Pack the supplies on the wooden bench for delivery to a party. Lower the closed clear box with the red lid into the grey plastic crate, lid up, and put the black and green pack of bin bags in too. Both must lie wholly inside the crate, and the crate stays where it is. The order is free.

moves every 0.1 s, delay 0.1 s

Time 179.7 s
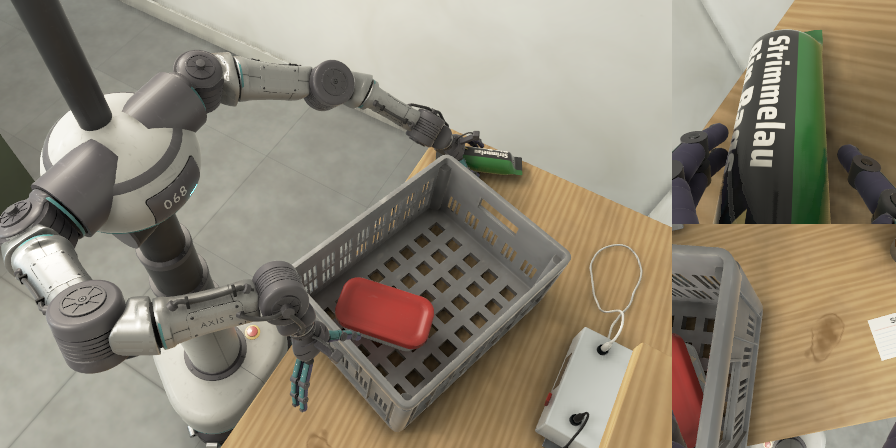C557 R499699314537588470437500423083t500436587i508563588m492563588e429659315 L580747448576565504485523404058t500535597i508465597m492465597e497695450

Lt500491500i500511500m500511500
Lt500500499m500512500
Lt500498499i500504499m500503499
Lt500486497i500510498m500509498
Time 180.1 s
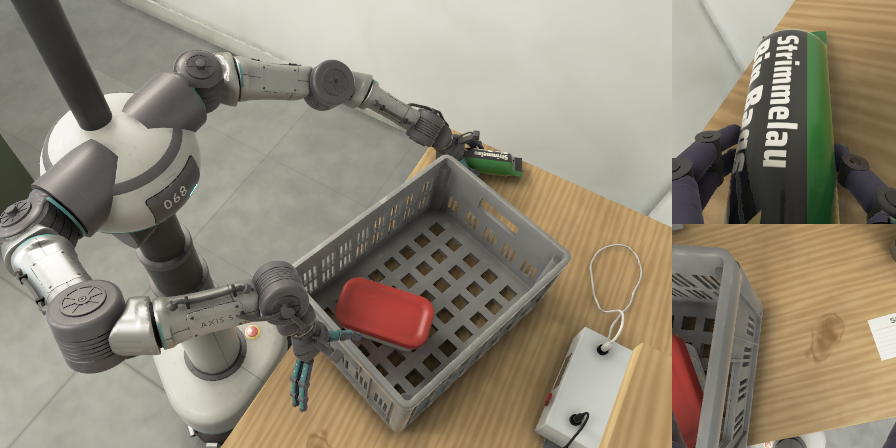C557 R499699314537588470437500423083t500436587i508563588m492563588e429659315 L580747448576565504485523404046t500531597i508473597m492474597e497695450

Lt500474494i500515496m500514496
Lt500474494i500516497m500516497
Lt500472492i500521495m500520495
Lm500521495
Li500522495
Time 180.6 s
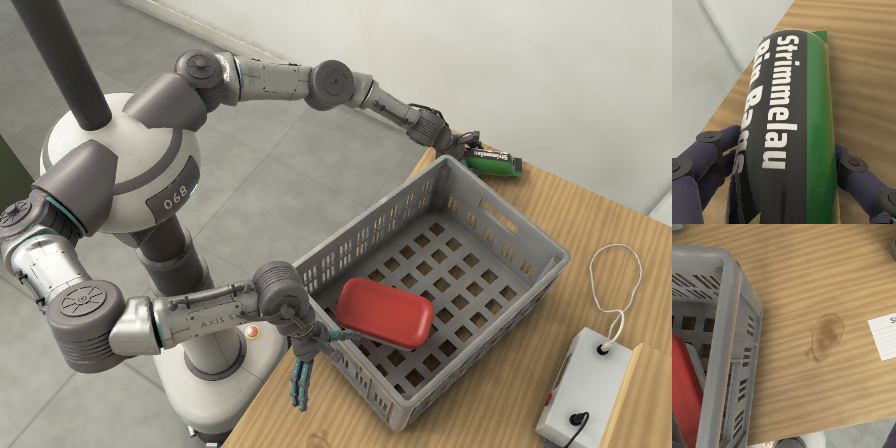C557 R499699314537588470437500423083t500436587i508563588m492563588e429659315 L580747448576565504485523404043t500529596i508474597m492474597e497695450

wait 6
L499496501
L499492501
L500485500
L500476500
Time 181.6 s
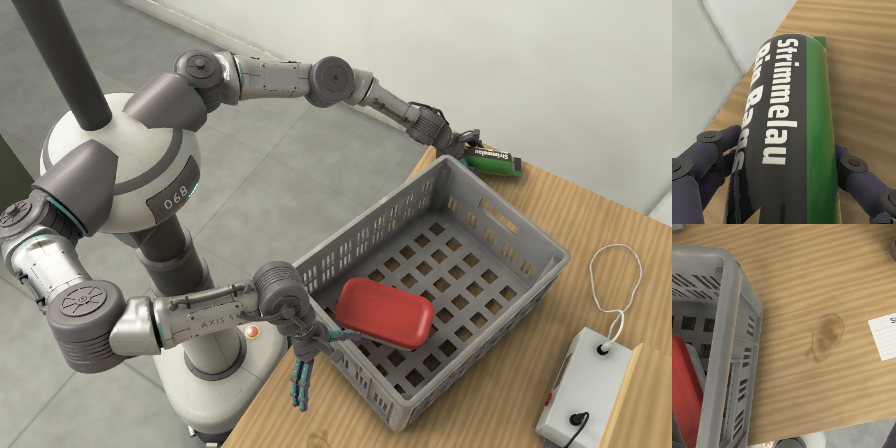C557 R499699314537588470437500423083t500436587i508563588m492563588e429659315 L580746448576565504485523404043t500529596i508474597m492475597e497693452

L499465499
L498455498
L496451491500501501500
L494451484501503501500
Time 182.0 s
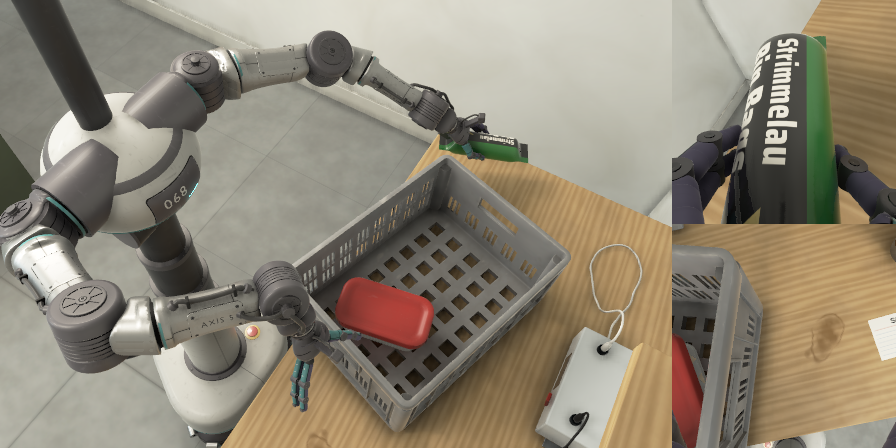C557 R499699314537588470437500423083t500436587i508563588m492563588e429659315 L580734448576565504485523404043t500529596i508474597m492475597e496684459

L493451480501504501500
L492452478501505502500
L491452477501505502500e498485501
L491452477500505501500e500487498
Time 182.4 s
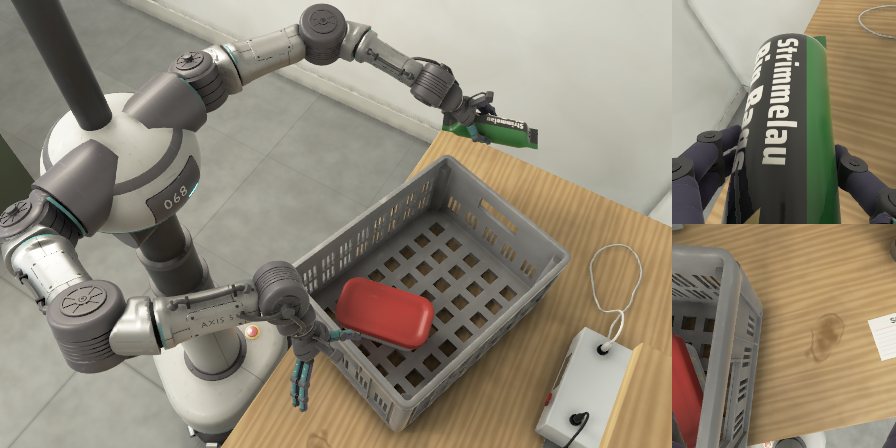C557 R499699314537588470437500423083t500436587i508563588m492563588e429659315 L576710439575567501479524405043t500529596i508474597m492475597e495674463

L490454475500505501500
L489458472501505502500
L487466465501507503500
L485475458501508503500
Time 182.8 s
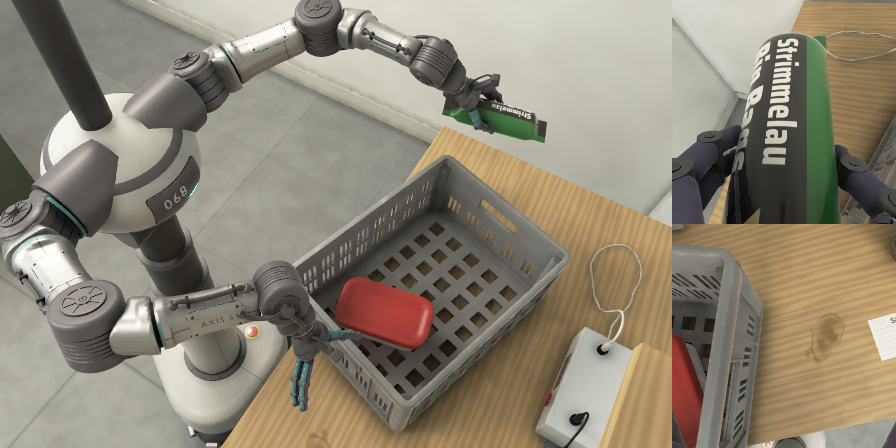C557 R499699314537588470437500423083t500436587i508563588m492563588e429659315 L572690428573569496471524407043t500529596i508474597m492475597e495667461

L483485454502509503500
L482493452502510503500
L481497452501510503500e505496479
L481500452501510504500
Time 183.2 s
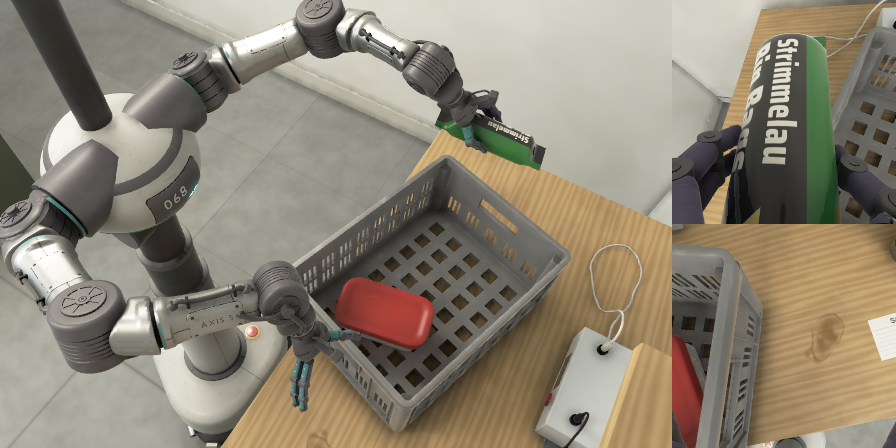C557 R499699314537588470436500423083t500436587i508563588m492563588e429659315 L565683408568572488458525413043t500529596i508474597m492475597e496662452

L482502452501509504500
L482502454502509503500
L484504462502508503500
L488505471501506503500
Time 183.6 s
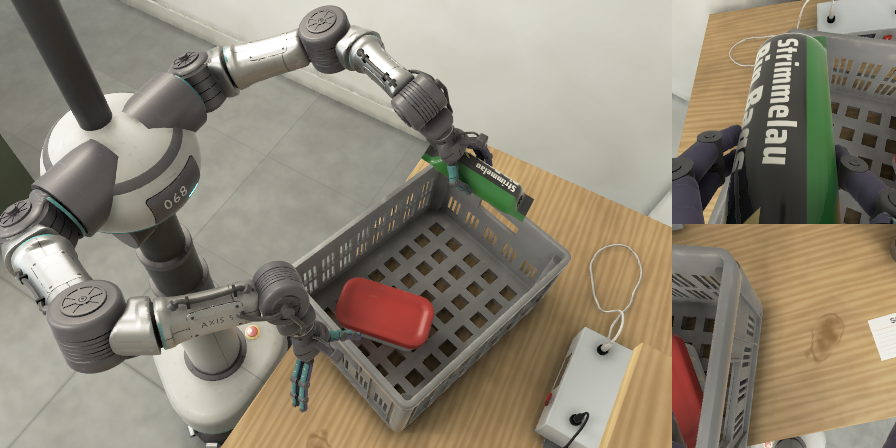C557 R499699314537588470436500423083t500436587i508563588m492563588e429659315 L558684389562576481446524419043t500529596i508474597m492475597e498660440

L493503484
hold
L500499500
hold
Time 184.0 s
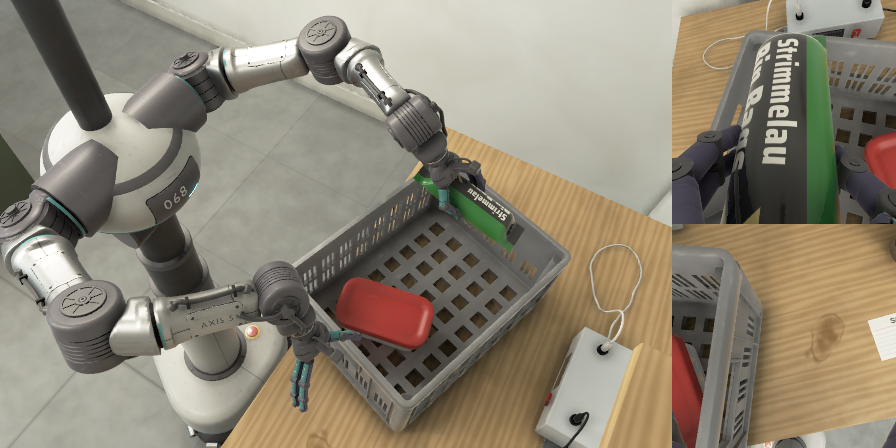C557 R499699314537588470437500423083t500436587i508563588m492563588e429659315 L553686379558578478439524424043t500529596i508474597m492475597e498660435

hold
L498511498501500501500
L497524495502500503500e503512496
L498534495503500504500e504517494
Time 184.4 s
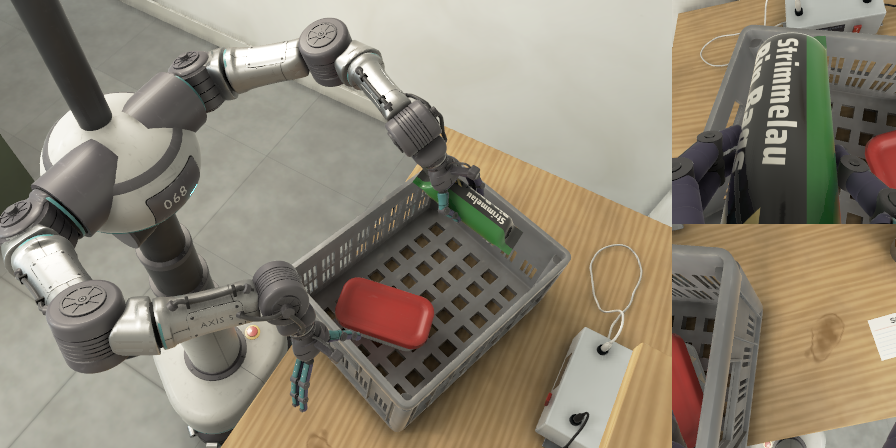C557 R499699314537588470437500423083t500436587i508563588m492563588e429659315 L553690378557579479439524424043t500529596i508474597m492475597e498660434

L498540495503500504500
L499544497503500504500
L499546499503499504500
L499547500504499504500
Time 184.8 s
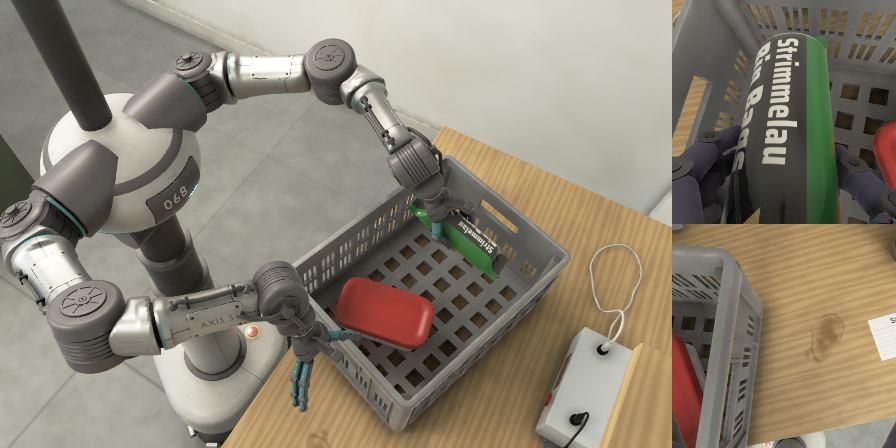C557 R499699314537588470437500423083t500436587i508563588m492563588e429659315 L553709376552583483438523425043t500529596i508474597m492475597e500668431

L500546501504499504500
L500544500504498505500e499525487
L499541500504498505500
L499534500504499504500
